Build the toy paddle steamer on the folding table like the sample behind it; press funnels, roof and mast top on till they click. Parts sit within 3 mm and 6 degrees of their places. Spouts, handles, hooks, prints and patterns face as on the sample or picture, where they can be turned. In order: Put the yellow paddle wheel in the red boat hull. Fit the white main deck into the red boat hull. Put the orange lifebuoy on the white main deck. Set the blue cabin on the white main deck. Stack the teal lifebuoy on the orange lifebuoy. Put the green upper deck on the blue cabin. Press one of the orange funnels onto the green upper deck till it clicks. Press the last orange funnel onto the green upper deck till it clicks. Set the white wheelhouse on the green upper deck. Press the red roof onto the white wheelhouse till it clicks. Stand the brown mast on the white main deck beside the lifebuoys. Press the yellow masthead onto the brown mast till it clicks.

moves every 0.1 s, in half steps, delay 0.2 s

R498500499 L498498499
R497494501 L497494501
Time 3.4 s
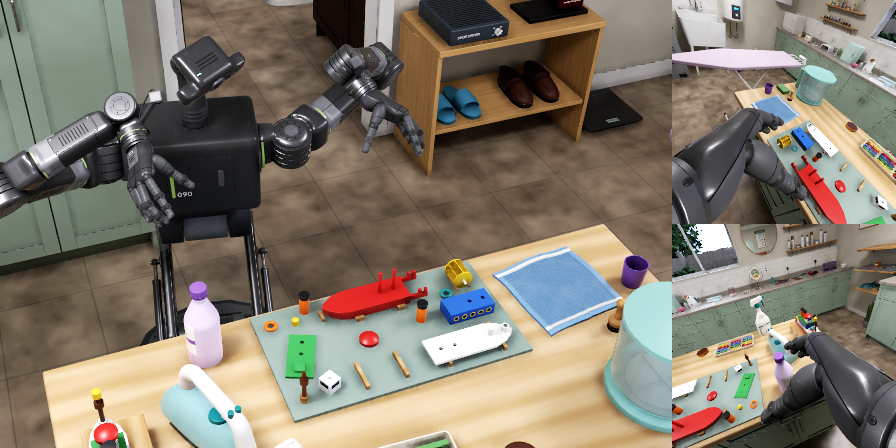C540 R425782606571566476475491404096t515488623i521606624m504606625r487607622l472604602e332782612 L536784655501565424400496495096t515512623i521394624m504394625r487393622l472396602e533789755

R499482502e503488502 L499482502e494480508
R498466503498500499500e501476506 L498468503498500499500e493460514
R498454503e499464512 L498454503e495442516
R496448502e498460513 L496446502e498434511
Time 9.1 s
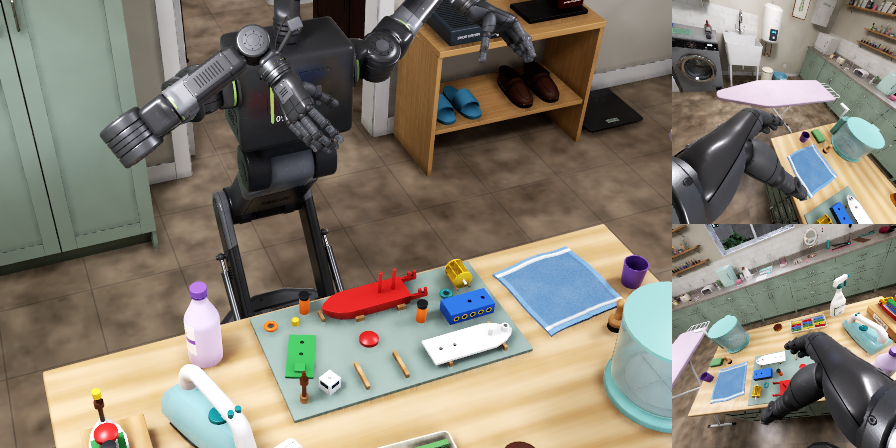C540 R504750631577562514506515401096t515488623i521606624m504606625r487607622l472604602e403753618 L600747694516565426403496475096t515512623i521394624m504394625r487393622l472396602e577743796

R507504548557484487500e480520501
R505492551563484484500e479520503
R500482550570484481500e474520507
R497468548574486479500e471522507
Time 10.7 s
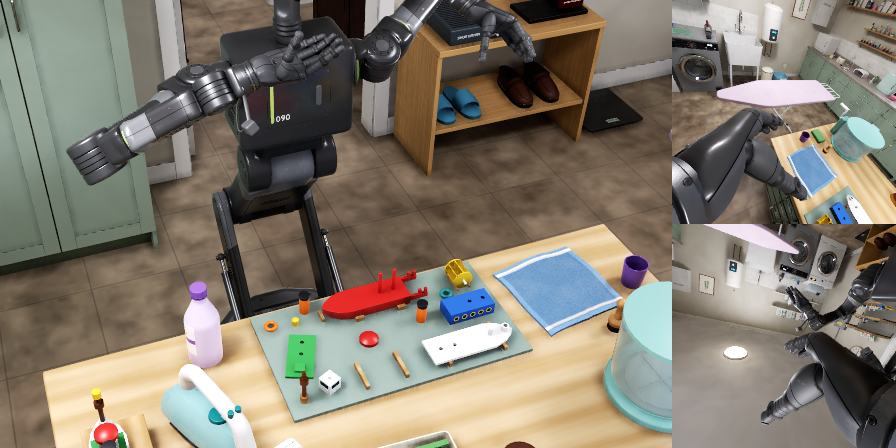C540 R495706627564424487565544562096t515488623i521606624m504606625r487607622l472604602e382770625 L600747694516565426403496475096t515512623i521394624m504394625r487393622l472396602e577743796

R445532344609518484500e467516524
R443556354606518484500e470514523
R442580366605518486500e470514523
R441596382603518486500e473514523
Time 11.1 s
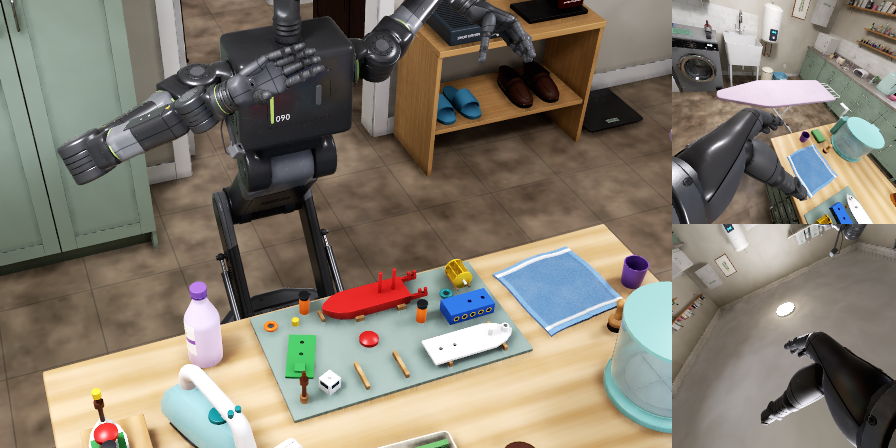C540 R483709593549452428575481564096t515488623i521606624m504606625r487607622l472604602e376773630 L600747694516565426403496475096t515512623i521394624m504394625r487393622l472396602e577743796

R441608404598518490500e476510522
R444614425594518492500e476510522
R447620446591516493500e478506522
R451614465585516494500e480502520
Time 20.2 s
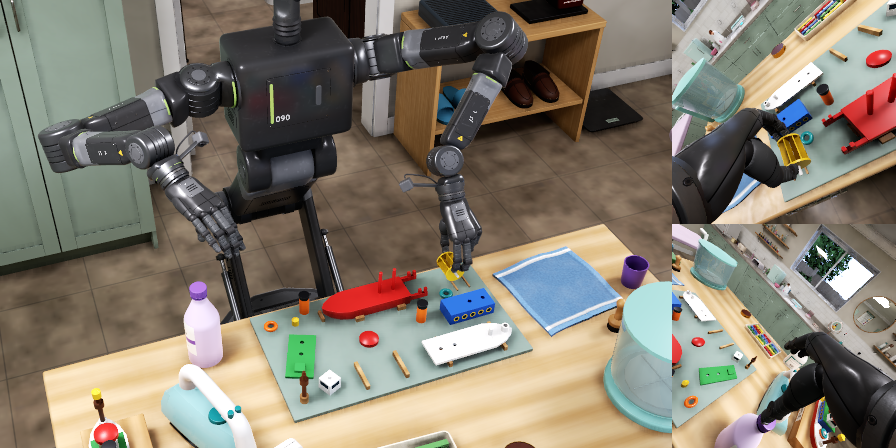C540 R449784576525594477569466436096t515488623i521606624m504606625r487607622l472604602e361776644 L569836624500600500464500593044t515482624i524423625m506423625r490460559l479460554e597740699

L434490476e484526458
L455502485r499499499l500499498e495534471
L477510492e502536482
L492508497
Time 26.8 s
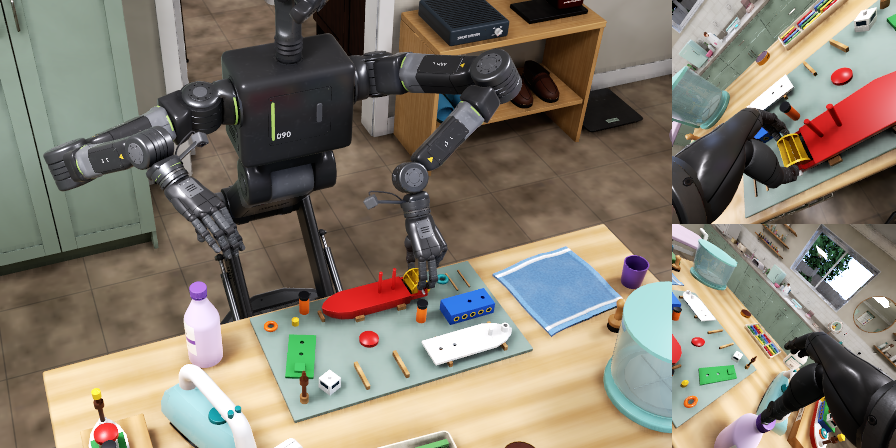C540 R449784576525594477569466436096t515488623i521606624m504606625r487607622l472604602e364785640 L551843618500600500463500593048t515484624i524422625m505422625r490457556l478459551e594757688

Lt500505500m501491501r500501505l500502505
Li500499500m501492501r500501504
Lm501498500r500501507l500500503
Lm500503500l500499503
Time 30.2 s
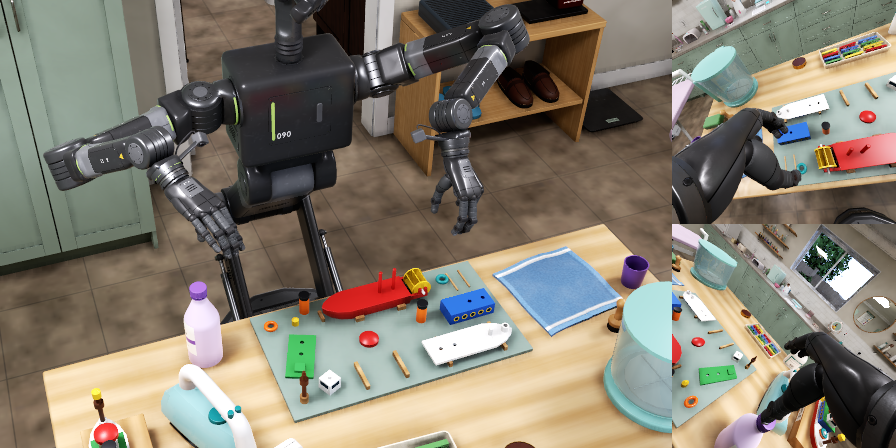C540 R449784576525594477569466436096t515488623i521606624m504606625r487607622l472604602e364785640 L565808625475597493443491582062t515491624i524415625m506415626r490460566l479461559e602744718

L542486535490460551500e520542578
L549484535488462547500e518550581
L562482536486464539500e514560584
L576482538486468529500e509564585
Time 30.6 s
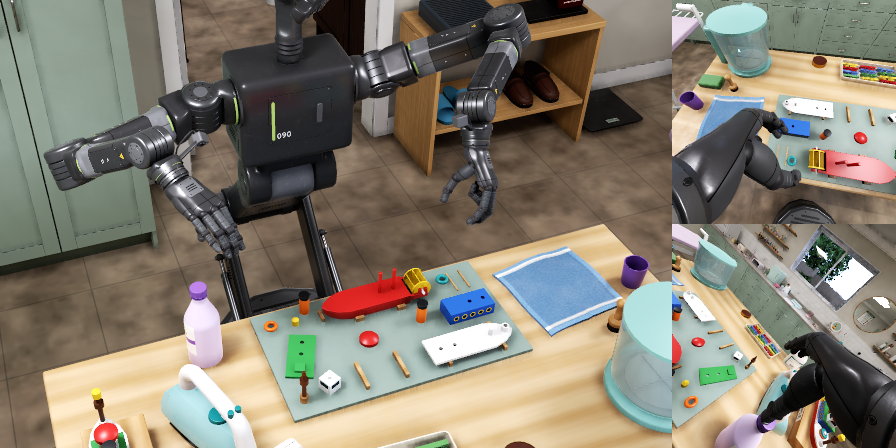C540 R449783576525594477569466436096t515488623i521606624m504606625r487607622l472604602e364785640 L573805631446580474427471562062t515491624i524415625m506415626r490460566l479461559e607751734

L580488539486474522500e504574577
L577496536486478517500e502586566
L566506531487482516500e500598550
L549514523487488516500e496600536
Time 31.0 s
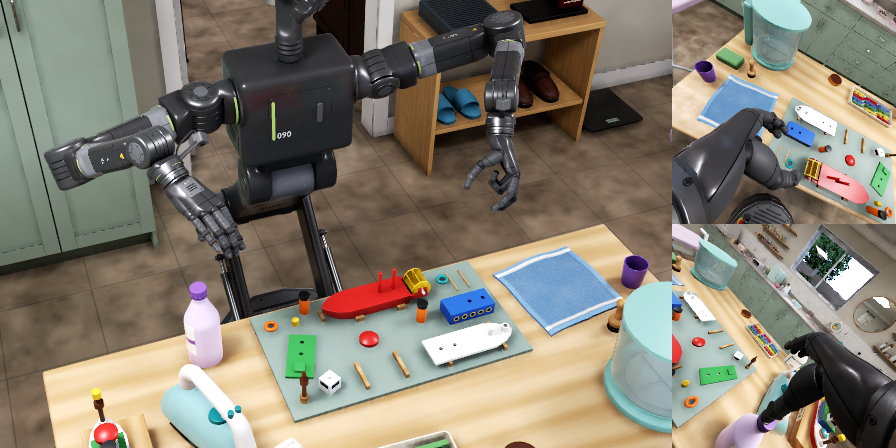C540 R449784576525594477569466436096t515488623i521606624m504606625r487607622l472604602e364785640 L587801638438563453423459549062t515491624i524415625m506415626r490460566l479461559e609765751

Re502500501 L529520510486492517500e495606518
L509524497487498520500e493612500
L488522478486504522500e492614473
L473524465487510520500e489610455
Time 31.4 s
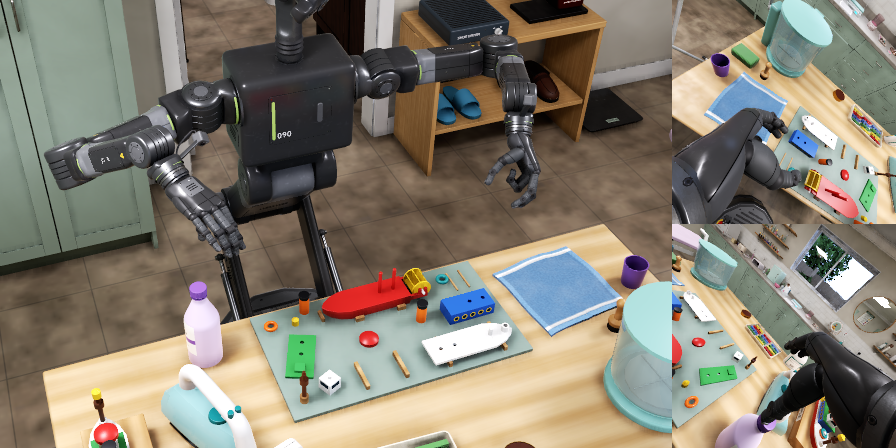C540 R449783576525594477569466436096t515488623i521606624m504606625r487607622l472604602e364785640 L598803643436550441423454545062t515491624i524415625m506415626r490460566l479461559e608786759

L461520450487516513500e487598436
L462524441492518502500e487582422
L475530436497518486500e488564413
L492538432503520473500e490546407
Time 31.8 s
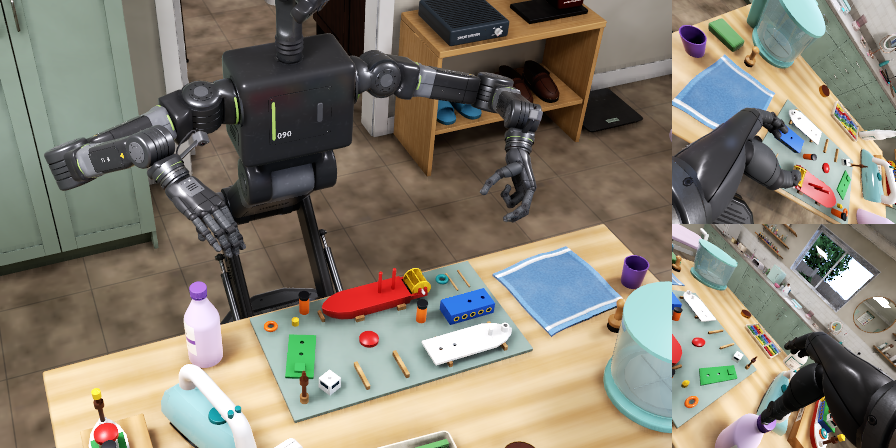C540 R449783576525594477569466436096t515488623i521606624m504606625r487607622l472604602e364785640 L594807637427536441432449553062t515491624i524415625m506415626r490460566l479461559e606809751

L500540431507522464500e490528402
L499538430510524459500e490514400
L493532431513524456500e489500401
L486524433514524454500e486490402
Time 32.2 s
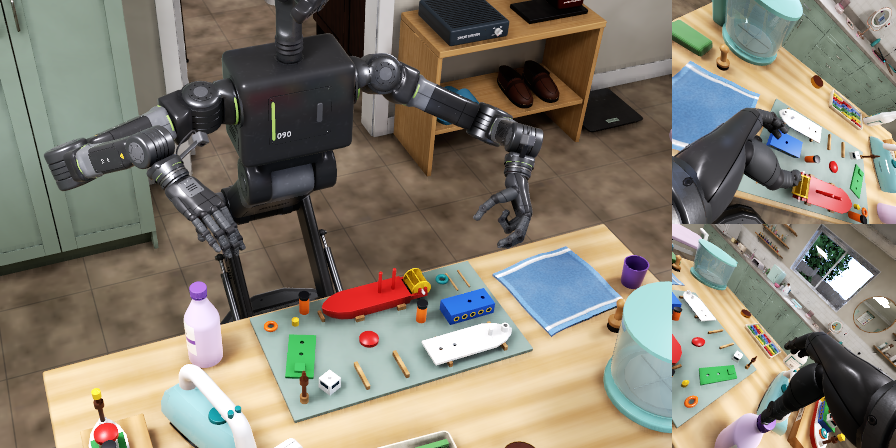C540 R449784576525594477569466436096t515488623i521606624m504606625r487607622l472604602e364785640 L590816622425547454435459564062t515491624i524415625m506415626r490460566l479461559e604819731

L481512435514526454500e485480404
L478504435513526456500
L475496433511526457500
L472488434509526461500
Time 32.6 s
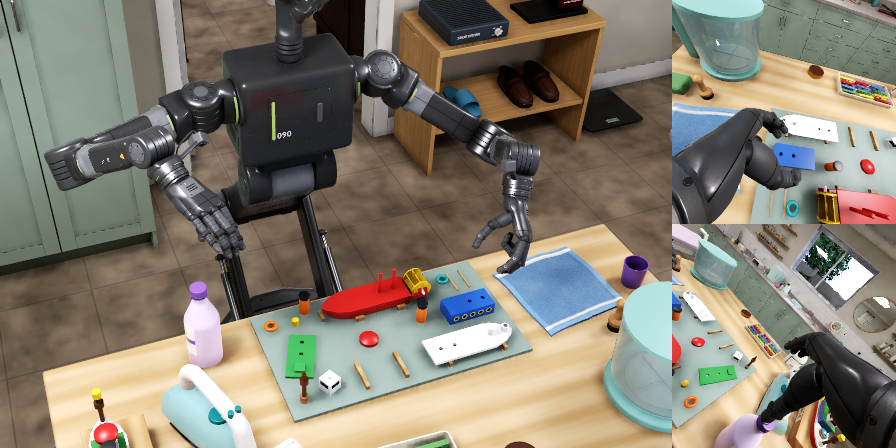C540 R449784576525594477569466436096t515488623i521606624m504606625r487607622l472604602e364785640 L588822609437573473437473573062t515491624i524415625m506415626r490460566l479461559e601818710

L468482433507526464500
L469480439504522464500e474454427
L468476443503520466500e474450437
L474472449502518468500e474450445
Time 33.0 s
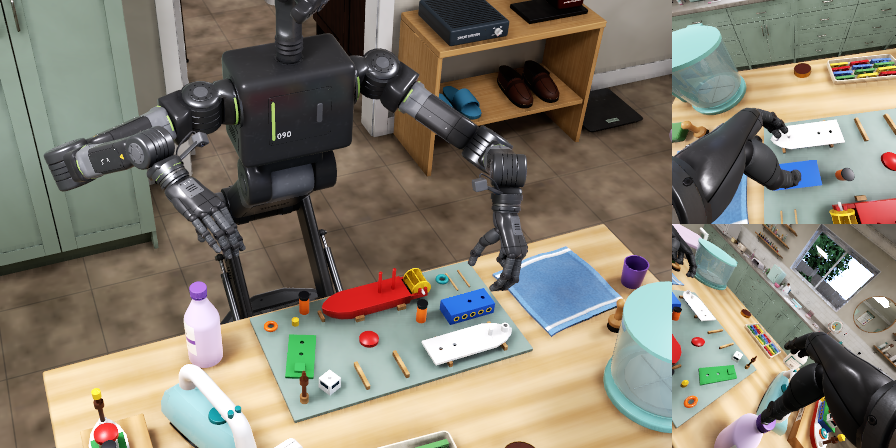C540 R449784576525594477569466436096t515488623i521606624m504606625r487607622l472604602e364785640 L583822595457590489446484583062t515491624i524415625m506415626r490460566l479461559e596810691

L478470454503518471500e471452450
L484472463502514472500e474456456
L487470470502512475500e475460465
L489472476501510477500e479466470
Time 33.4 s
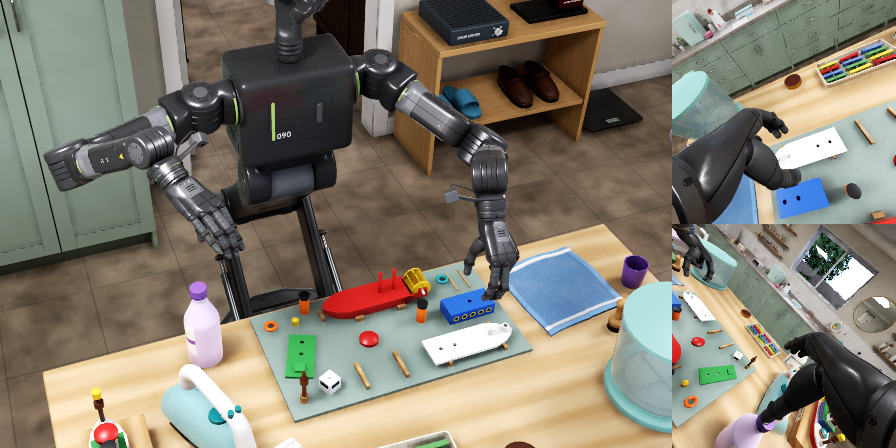C540 R449784576525594477569466436096t515488623i521606624m504606625r487607622l472604602e364785640 L578817584478597497456493589062t515491624i524415625m506415626r490460566l479461559e590799679

L493476481502508479500e482470476
L496480488501506484500
L498482492499504490500
L498490496499502494500
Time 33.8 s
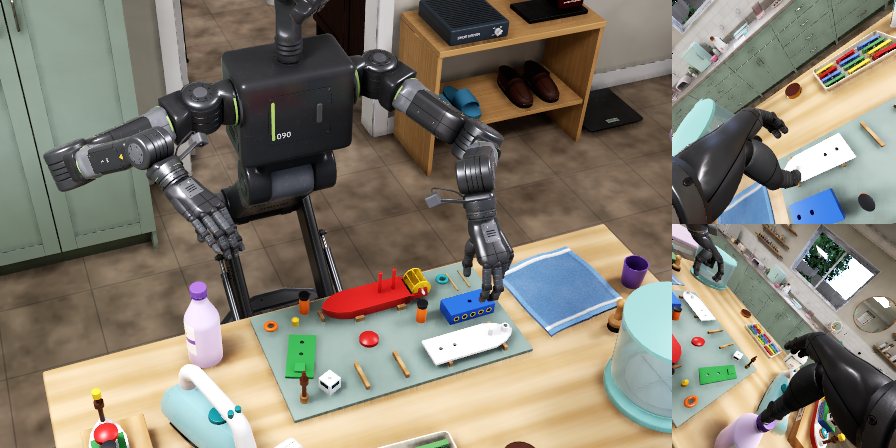C540 R449784576525594477569466436096t515488623i521606624m504606625r487607622l472604602e364785640 L576812578495600500462498593062t515491624i524415625m506415626r490460566l479461559e586792673

L500494500499500497500
hold
hold
hold
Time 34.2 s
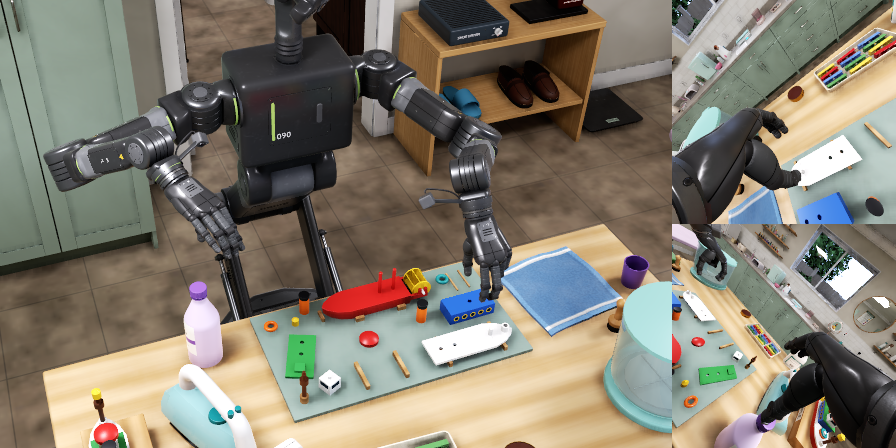C540 R449784576525594477569466436096t515488623i521606624m504606625r487607622l472604602e364785640 L576810576500600500464500593062t515491624i524415625m506415626r490460566l479461559e584790671

hold
hold
hold
L499498504
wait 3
L502524504t500505500i500496500m500496500
L502550504t500510500i500490500m500491500
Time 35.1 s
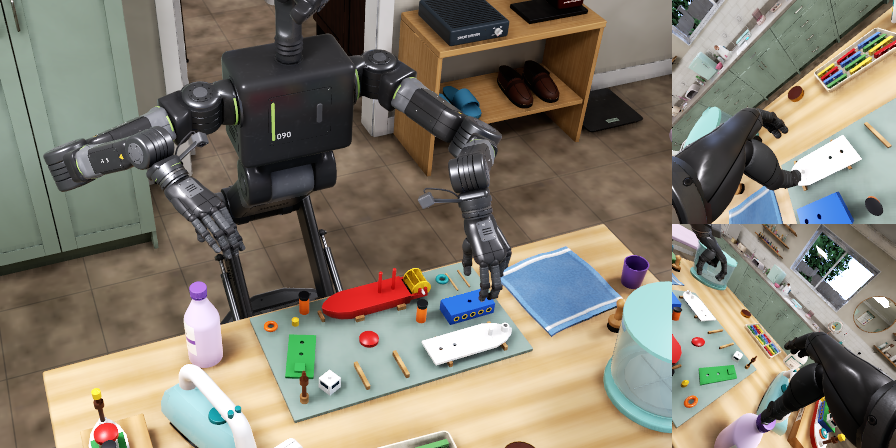C540 R449784576525594477569466436096t515488623i521606624m504606625r487607622l472604602e364785640 L576810576500600500464500593062t515491624i524415625m506415626r490460566l479461559e584790671

L502580504i500491500
L502592504
L502604504
L501602503e500544514
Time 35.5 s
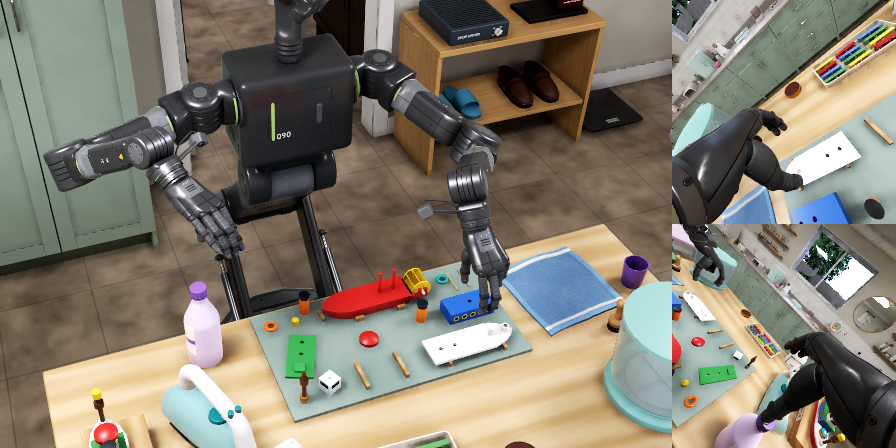C540 R449784576525594477569466436096t515488623i521606624m504606625r487607622l472604602e364785640 L576819576500600500464500593078t515499625i524407625m506407626r490460566l479461559e585795673

L501586503
L502564504500500500500
L502534504
L501510503
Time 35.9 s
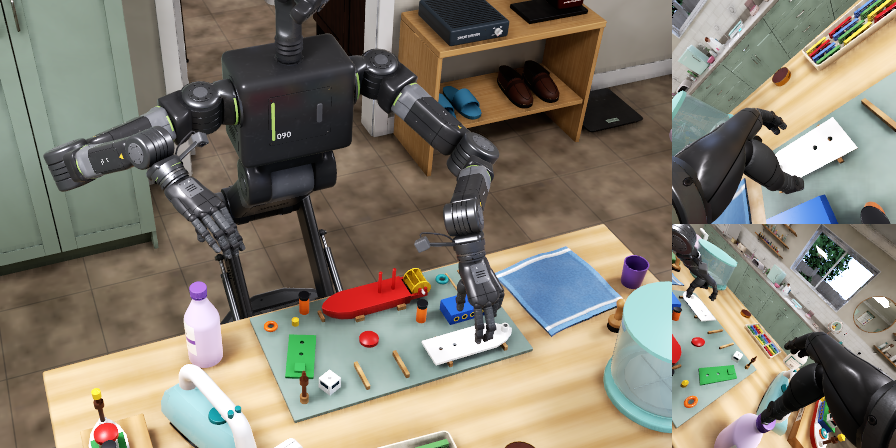C540 R449784576525594477569466436096t515488623i521606624m504606625r487607622l472604602e364785640 L576840576500600500464500593081t515501624i524405625m506406626r490460566l479461559e585805676

hold
hold
hold
L502514501
L502528501t500497500i500502500m500502500
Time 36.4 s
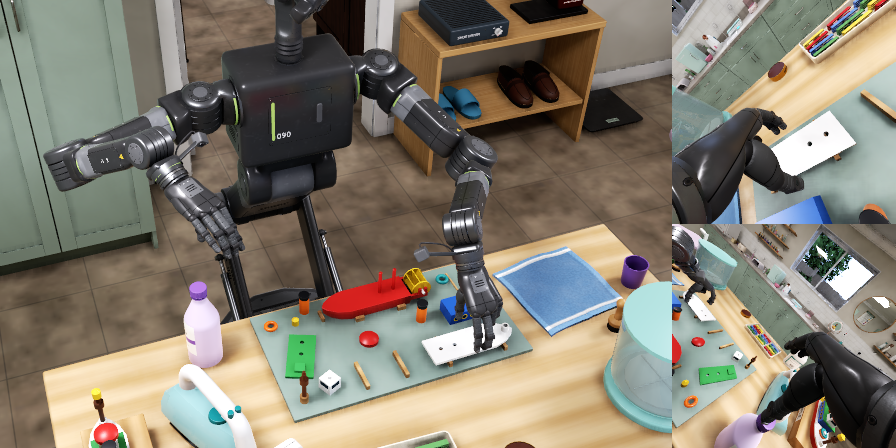C540 R449784576525594477569466436096t515488623i521606624m504606625r487607622l472604602e364785640 L576844577500600500464500593081t515501624i524405625m506406626r490460566l479461559e584807676

L501534503t500495501i500503501
L501524503t500498500i500502500
L501514503501500503500t500495500i500504500m500502499
Lt500489500i500506500m500505499r500500497l500500498
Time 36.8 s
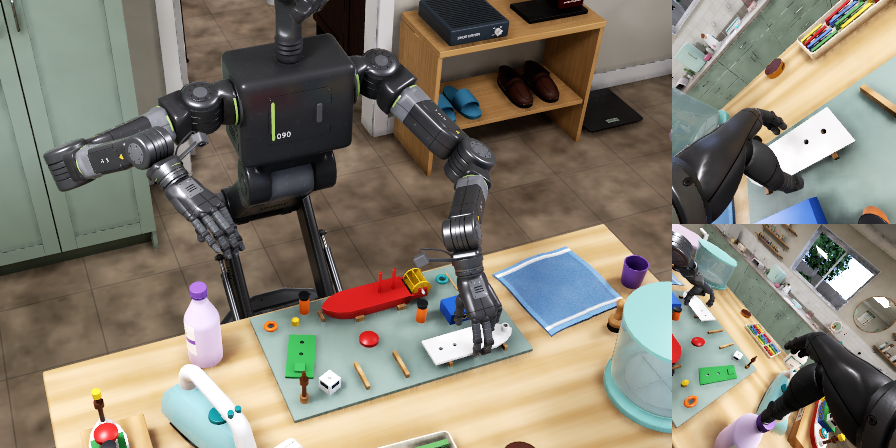C540 R449784576525594477569466436096t515488623i521606624m504606625r487607622l472604602e364785640 L576849576500600500464500593077t515499625i524407625m506407626r490460566l479461559e584809677

L502498501500500500500t500501500i500499500m500499500r499500500l500500501
Lt500501500i500502500m500502501r500500501l500500501
L501498503i500499500m500505501
Lt500502500i500499500m500510500
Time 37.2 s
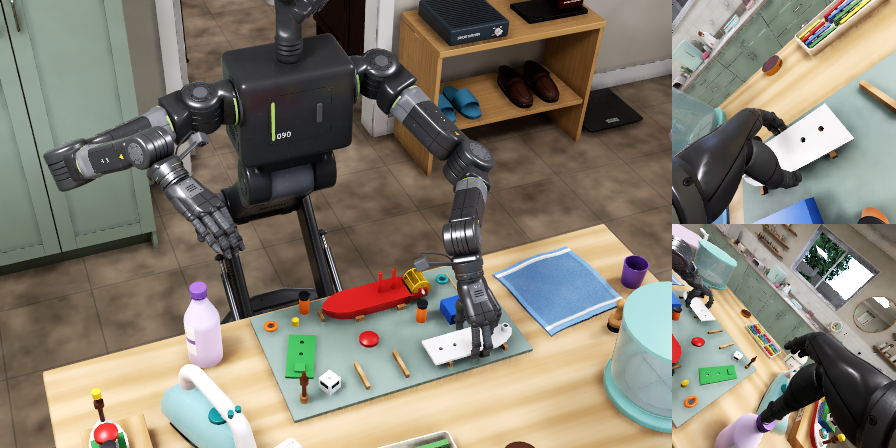C540 R449784576525594477569466436096t515488623i521606624m504606625r487607622l472604602e364785640 L576851577499600501464499593067t515492625i524411626m506410625r490460565l478461558e583810677

Lt500497500i500502500m500501499
Lt501487500i500507500m500503499r500500497l501500498
Lt501477499i499512500m500505499
L501494503i499510500m500510499l501500497
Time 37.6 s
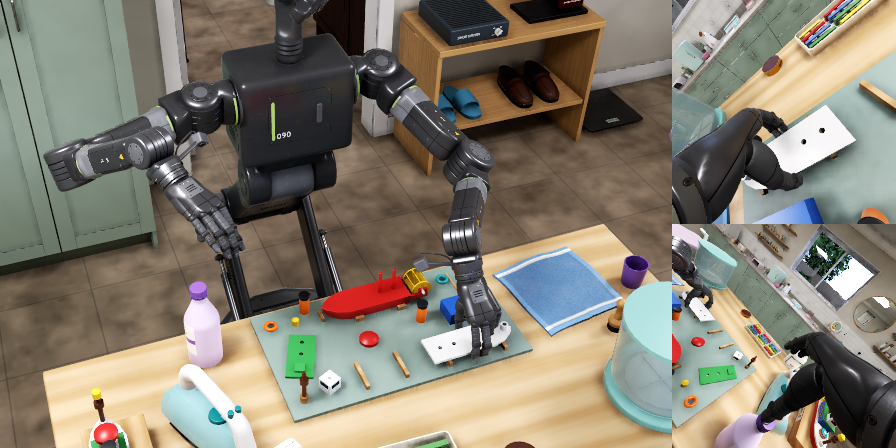C540 R449784576525594477569466436096t515488623i521606624m504606625r487607622l472604602e364785640 L576851576500600500464499593069t515496625i524410626m506415626r490460566l478461560e583810677

L502482501t501480497i499512499m500512498r500500497l501500497
L502470501m500513498
L501476503m500512498r500500497l500500498
Lt501479498r500500497l500500498
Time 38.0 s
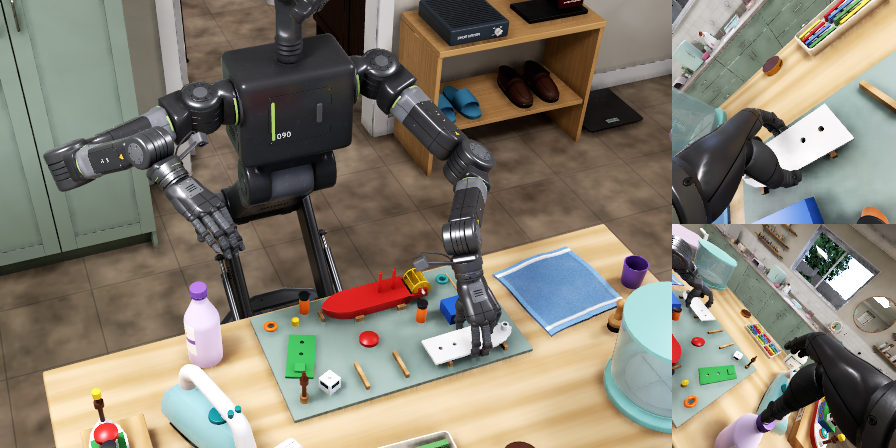C540 R449784576525594477569466436096t515488623i521606624m504606625r487607622l472604602e364785640 L576850577500600501464499593063t515492625i523414626m506414625r490460563l479461557e583809677

hold
L502498501t501478498i500510500m500510499r500499497l500499498
hold
hold
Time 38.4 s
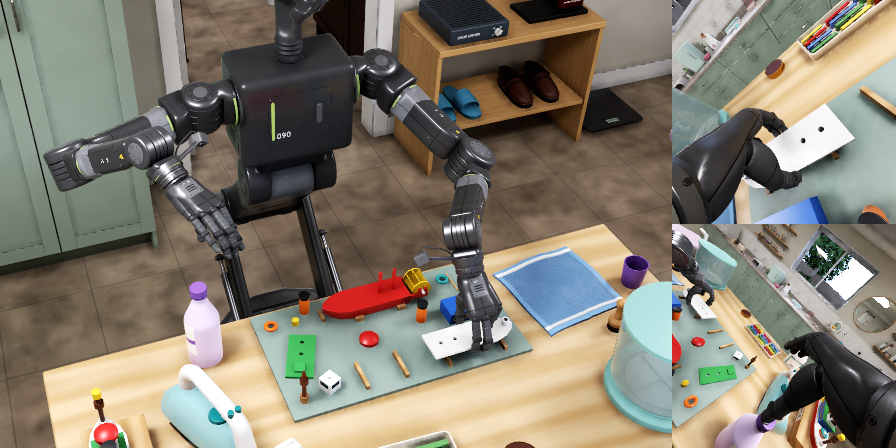C540 R449784576525594477569466436096t515488623i521606624m504606625r487607622l472604602e364785640 L576847577500600500464499593063t515493624i523415625m506415625r491460559l479461554e584808676

Lr499499498l500499498
L499494504
L494486506500510500500
L489478509500522500500
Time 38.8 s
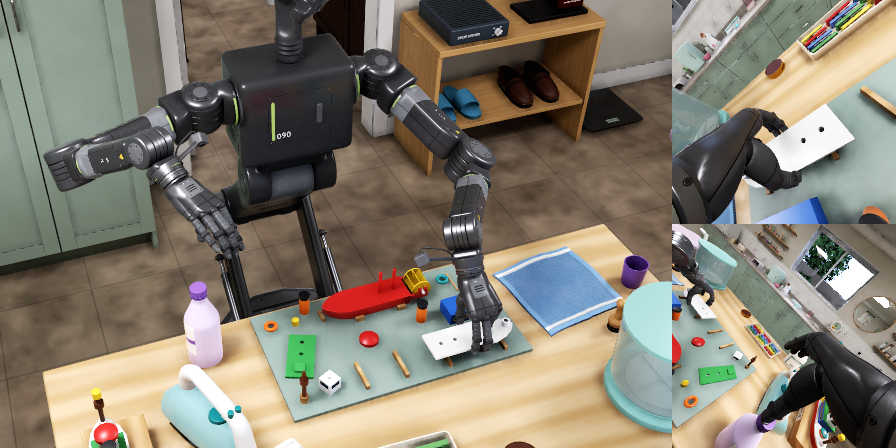C540 R449784576525594477569466436096t515488623i521606624m504606625r487607622l472604602e364785640 L576847576500600501464499593063t515492624i524415626m507415625r490458557l479459552e584808676

L482472512500532500500r500498500l500499500
L480472516499536502500
L477472516499540502500
L477476516500540500500
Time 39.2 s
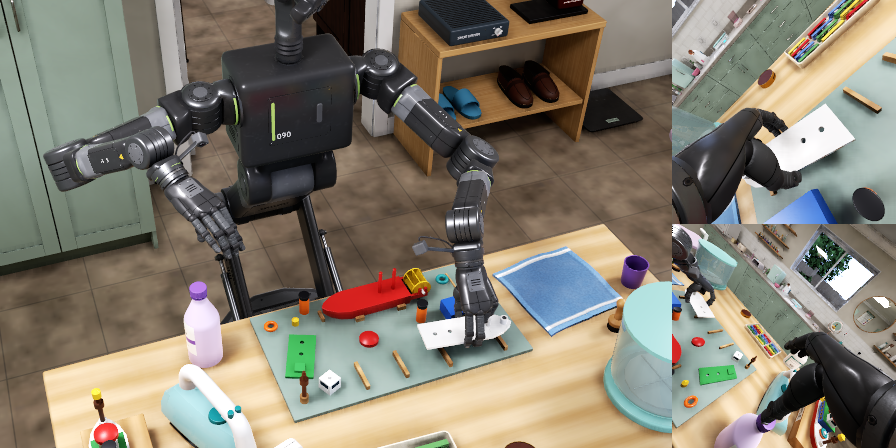C540 R449784576525594477569466436096t515488623i521606624m504606625r487607622l472604602e364785640 L573843578500600501480499598063t515492624i524415626m507415625r490457556l478458551e585808677

L478476514500540500500
L477478516500540500500
L477480516499540502500e508488503
L477482516499540502500
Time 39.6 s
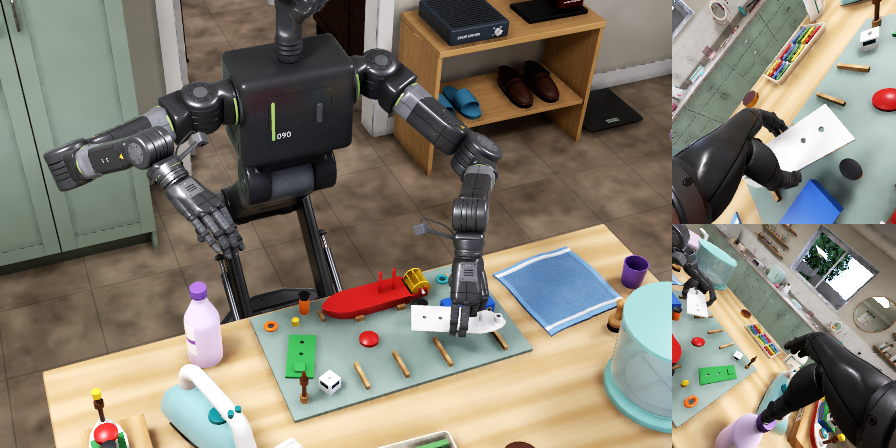C540 R449784576525594477569466436096t515488623i521606624m504606625r487607622l472604602e364785640 L568839581500600501508499600063t515492624i524415626m507415625r490457556l478458551e588806679

L478482514500538500500
L477484516500538500500
L477484516500540500500
L477486516500540500500
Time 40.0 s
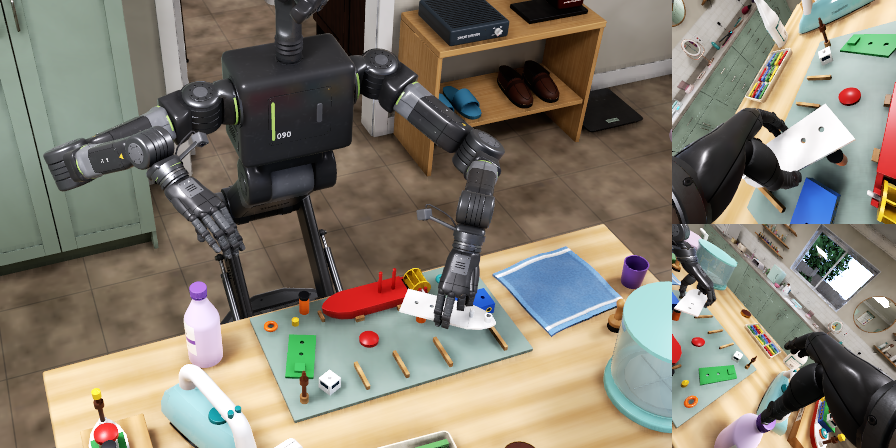C540 R449784576525594477569466436096t515488623i521606624m504606625r487607622l472604602e364785640 L563835584500600500536500593063t515492624i524415626m507415625r490457556l478458551e589805680

L478486514500540500500
L477486516499540502500
L477484516499540502500
L477484516500538500500
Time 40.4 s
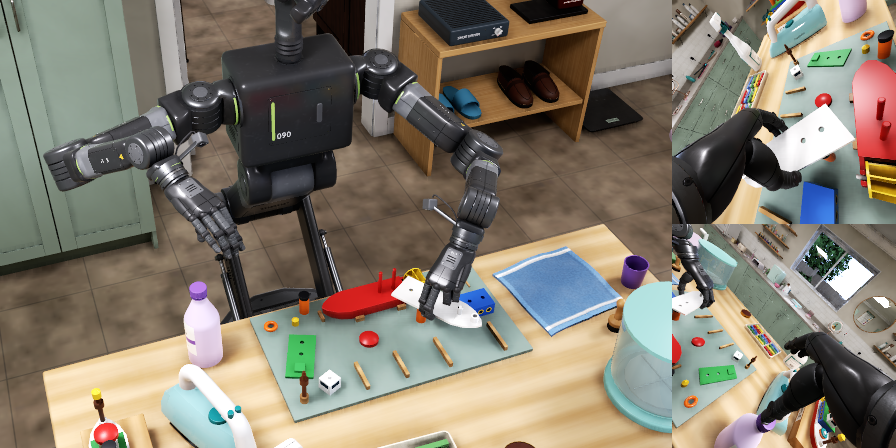C540 R449784576525594477569466436096t515488623i521606624m504606625r487607622l472604602e364785640 L558833586500600500561500579063t515492624i524415626m507415625r490457556l478458551e587804678

L477484516500538500500
L478486514500540500500
L478486514500540500500
L476488515500540500500
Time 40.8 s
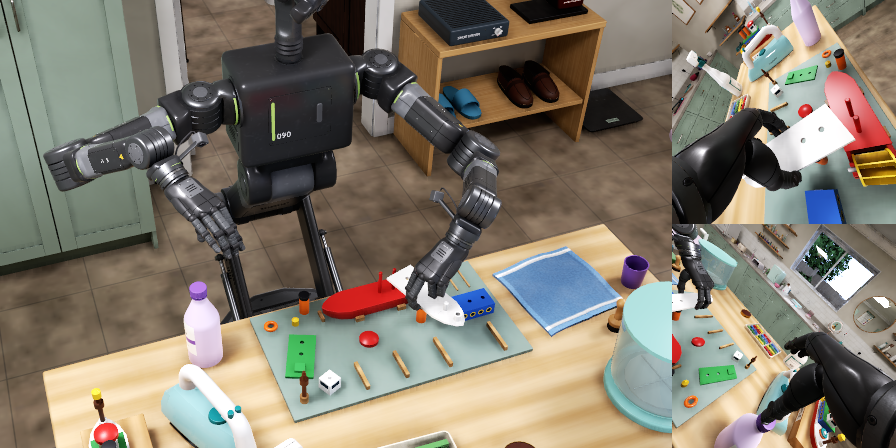C540 R449784576525594477569466436096t515488623i521606624m504606625r487607622l472604602e364785640 L553830589500600500581500559063t515492624i524415626m507415625r490457556l478458551e585802675

L477492516500538500500
L477494516502538501500
L477496516500540500500
L477498516500540500500
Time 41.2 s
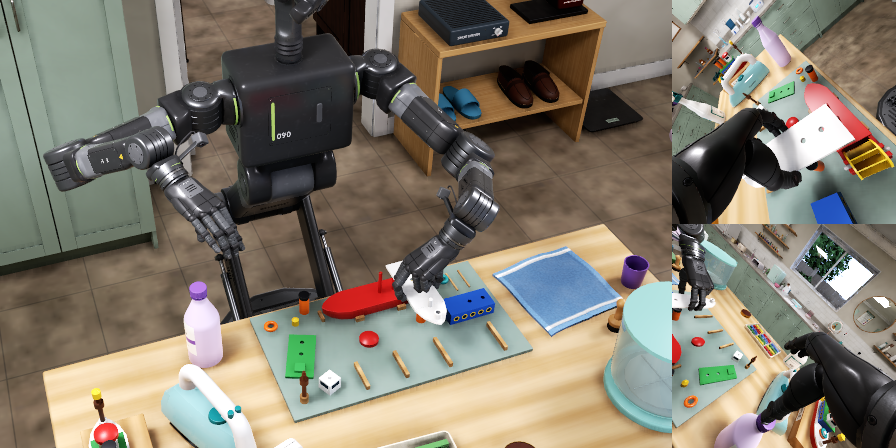C540 R449784576525594477569466436096t515488623i521606624m504606625r487607622l472604602e364785640 L549829592500600500594500534063t515492624i524415626m507415625r490457556l478458551e581800671

L477498516500540500500
L477496516500538500500
L477496516500538500500
L477498516500540500500e474480478
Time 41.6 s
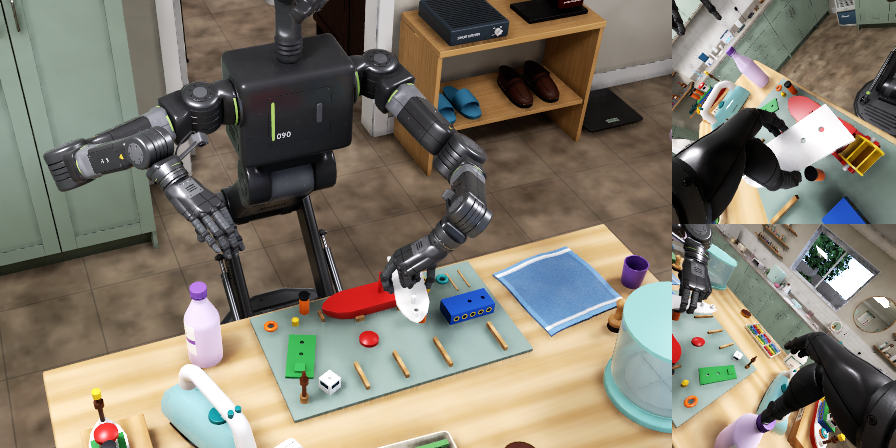C540 R449784576525594477569466436096t515488623i521606624m504606625r487607622l472604602e364785640 L543829595500600500600500505063t515492624i524415626m507415625r490457556l478458551e576799667

L479498517500540500500e477474480
L480498516500538500500t502478498i498510499m499511498e477472480
L477498516500538500500e476472479
L477498516500540500500e472476481
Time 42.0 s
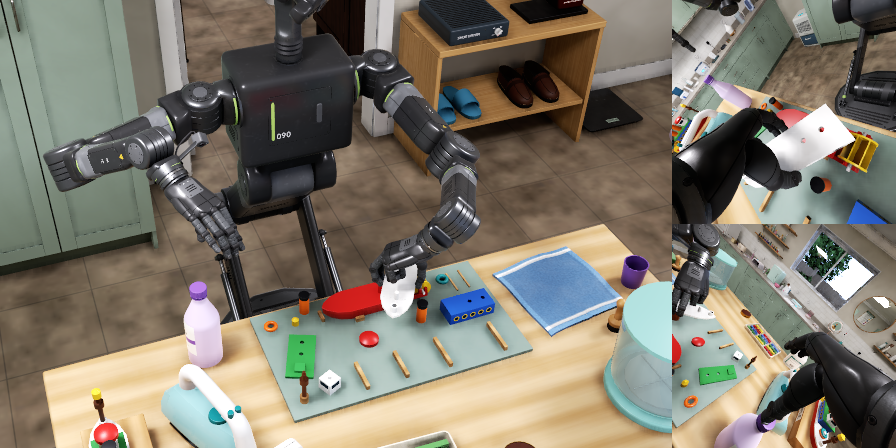C540 R449784576525594477569466436096t515488623i521606624m504606625r487607622l472604602e364785640 L539829597500600500598500481063t515492624i524415626m507415625r490457556l478458551e571795663

L477496516500540500500e470474480
L477496516500540500500e469476482
L477498516500538500500e469476482
L477498516500538500500e468480483
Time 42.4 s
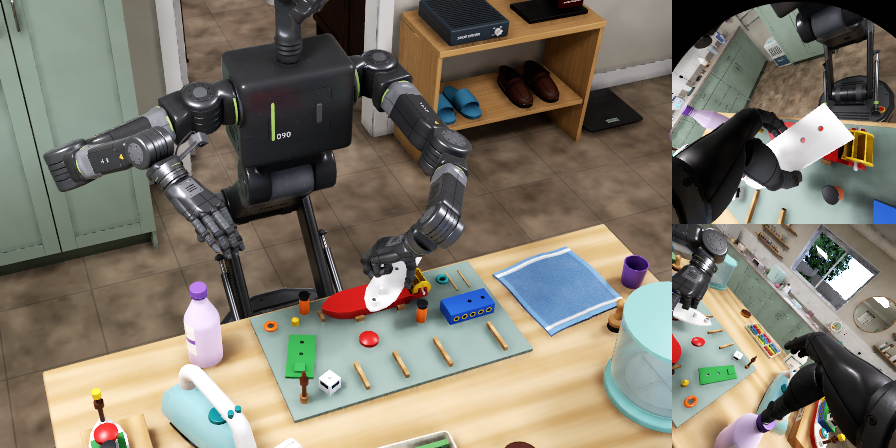C540 R449784576525594477569466436096t515488623i521606624m504606625r487607622l472604602e364785640 L534829600500600500587500450063t516492624i523415625m506415625r490457556l478458551e566790659

L477496516500540500500e465484484
L477498516500540500500e466484487
L477498516500540500500e467484488
L479496517500538500500e470480487
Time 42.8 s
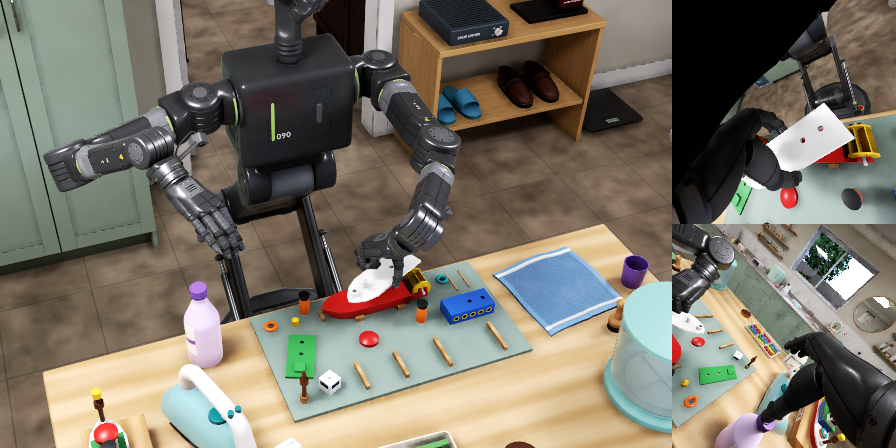C540 R449784576525594477569466436096t515488623i521606624m504606625r487607622l472604602e364785640 L529829603500600500569500428063t516492624i523415625m506415625r490457556l478458551e560786657

L479498517500538500500e472476488
L480498516500538500500t500478498i500510500m500510499e469472489
L484506513500530500500e476484493
L489512509500518500500e485498497
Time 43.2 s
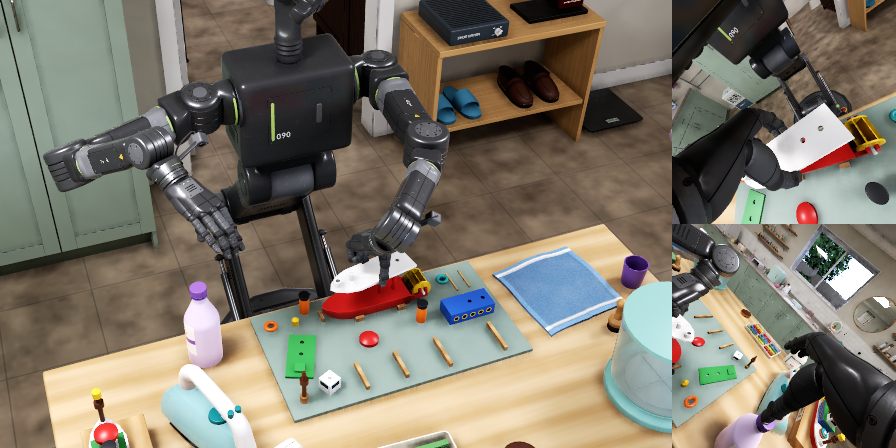C540 R449784576525594477569466436096t515488623i521606624m504606625r487607622l472604602e364785640 L524829606500600500547500412063t516492624i523415625m506415625r490457556l478458551e555782655

hold
L501504503502502501500
hold
hold
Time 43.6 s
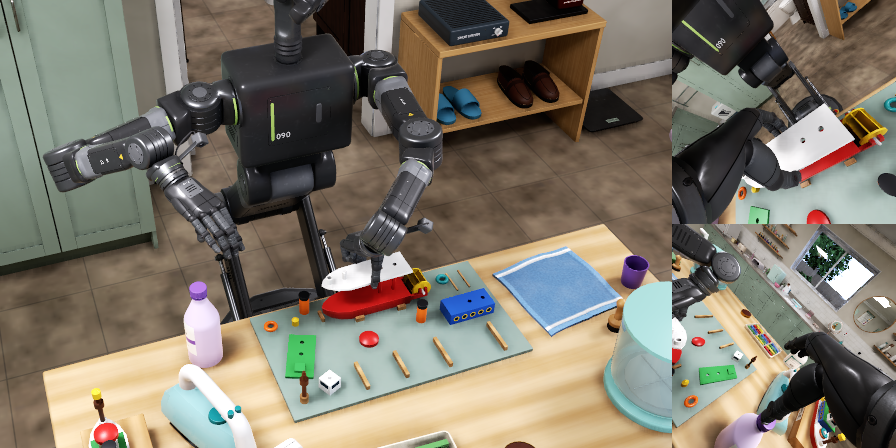C540 R449784576525594477569466436096t515488623i521606624m504606625r487607622l472604602e364785640 L522831607500600500536500407063t515492624i524414625m506414625r490457556l478458551e552780654

hold
L501500503496502502500
L502504504
L503508502498502503500
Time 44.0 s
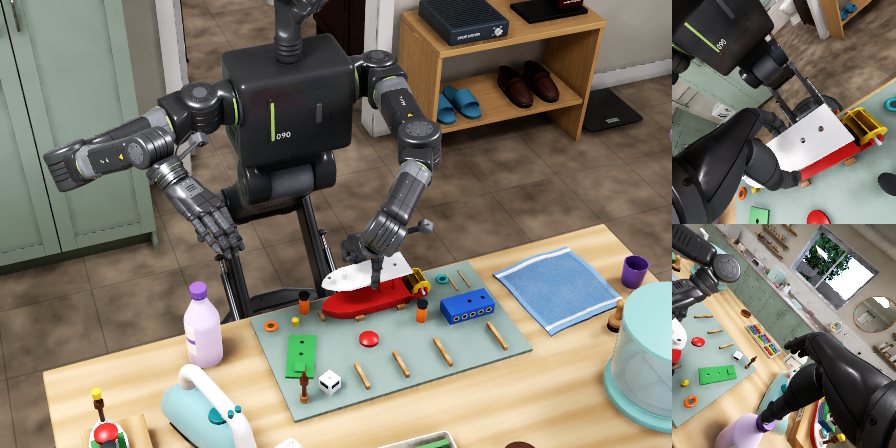C540 R449784576525594477569466436096t515488623i521606624m504606625r487607622l472604602e364785640 L522831607500600501536501407063t515492624i524414625m506414625r490457556l478458551e551780654

L502510504
L501512503
L501510503
hold
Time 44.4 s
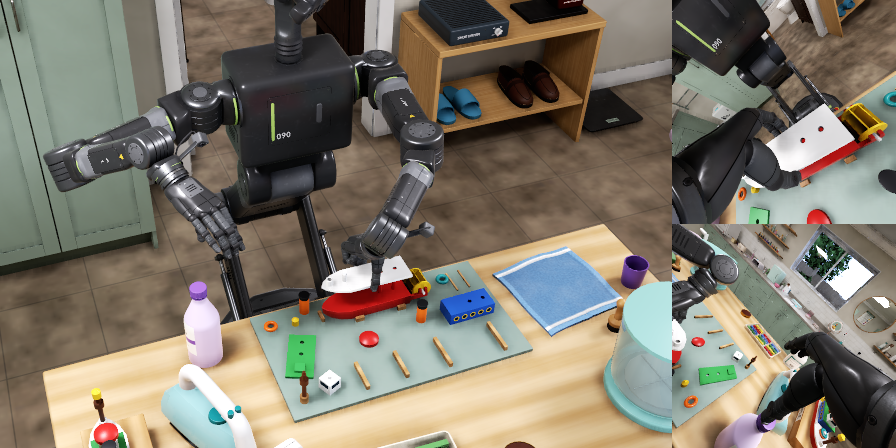C540 R449784576525594477569466436096t515488623i521606624m504606625r487607622l472604602e364785640 L522833607498600499534500406063t515492624i524414625m506414625r490457556l478458551e552781654

hold
L502498504
hold
hold
hold
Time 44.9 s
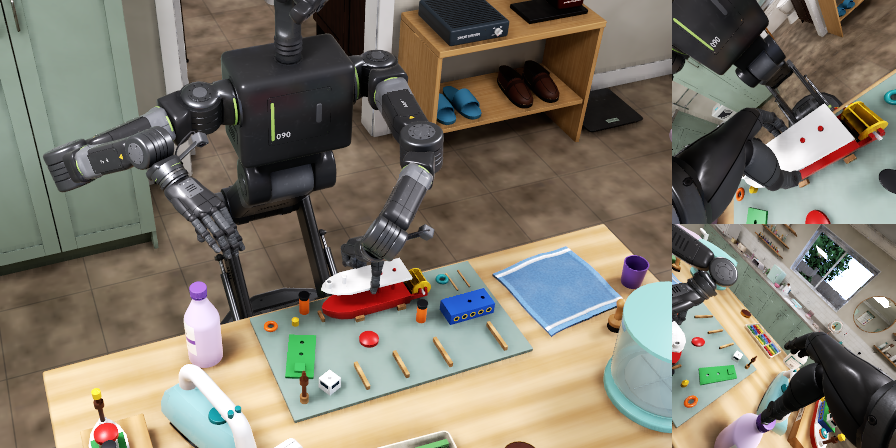C540 R449784576525594477569466436096t515488623i521606624m504606625r487607622l472604602e364785640 L522834607498600499534500406063t515492624i524414625m506414625r490457556l478458551e552782654

Ri501500500r500492501l500499501
Ri502500500m501500500r500462496l502480507
Rm502500500r502437471l505448499
Ri502500500m502500500r502446450l507437471
Rr502473451l505458452
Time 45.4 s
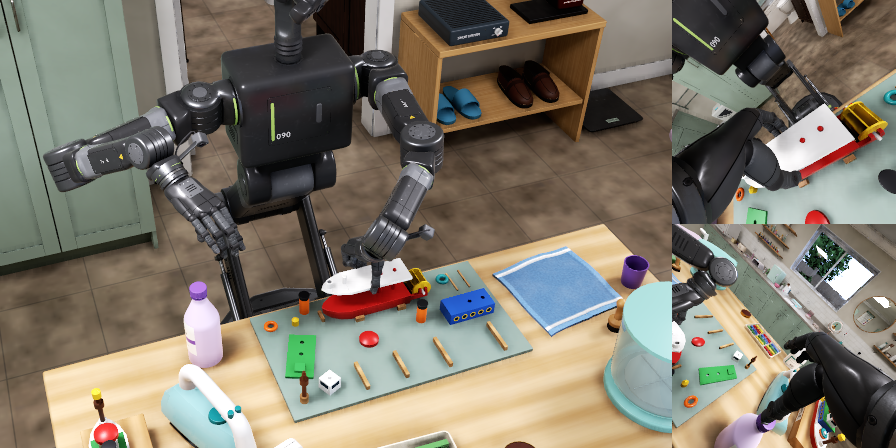C540 R449784576525594477569466436096t515488623i522605624m504606625r487582621l473592607e364785640 L522834607498600499535500406063t515492624i524414625m506414625r490457556l478458551e552782654

Rr501495472
Rl500500484
Rl501500498
R508506506501502503500t500505501i500491501m500494500r500500499l501500497 L501508503
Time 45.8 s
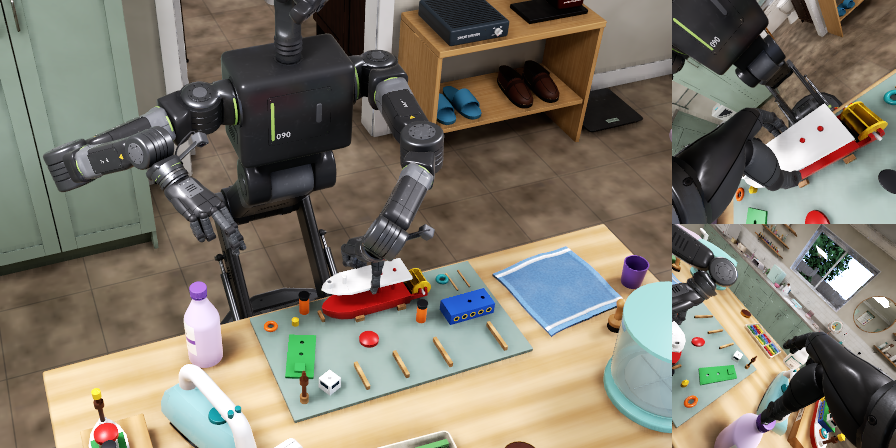C540 R449784576525594477569466436096t515488623i524605624m506606625r490540568l478539563e364785640 L522834607498600499535500406063t515492624i524414625m506414625r490457556l478458551e552782654

R518524509502506504500t500511501i500486501m500489500 L501526503
R531546515506510506500t500511501i500486500m500488500 L501544503
R542564520509514508500t500513500i500489500m500488500 L501552503
R548572522511516512500t500512500i500488500m500488500 L501546503
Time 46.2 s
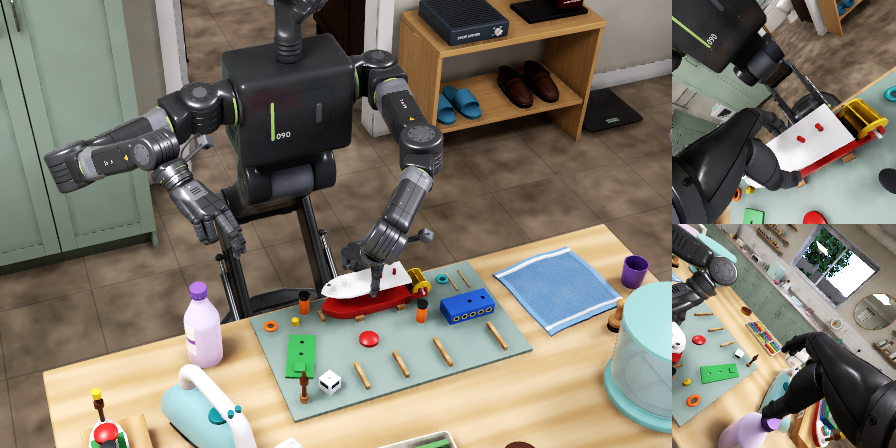C540 R450786576524595477568467434091t515493624i524597626m506601625r490540567l479539560e364786639 L522837607498600499535500406063t515492624i524414625m506414625r490457556l478458551e552784654

R549574523511516512500t500513500i500487500m500488500 L501534503
R549576523512518510500t500513500i500490500m500488500 L501516503
R549578523512518510500m500495500 L499506504
R549576523512518510500t500503500m500495500 Lt500489500i500505500m500505500
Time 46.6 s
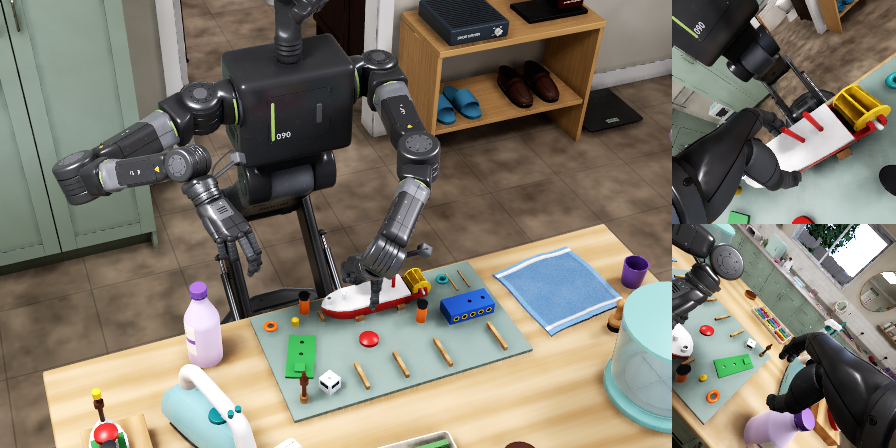C540 R460803581513598483562479424056t515510624i524579625m506584625r490540567l479539560e369789635 L522847607498600500535500406063t515492624i524414625m506414625r490457556l478458551e551789654

R549576523513518509500t500502500m500496500 Lt500499500i500499500m500499500
R548578522513516509500t500505499i500496499m500496499r500500499 L501500503t500501500
R546578521513516509500t500501500i499500500m500498500e552528472 Lt500501500i500498500m500498500
R537574520512514508500i500501500 Lt500502500i500498500m500498500
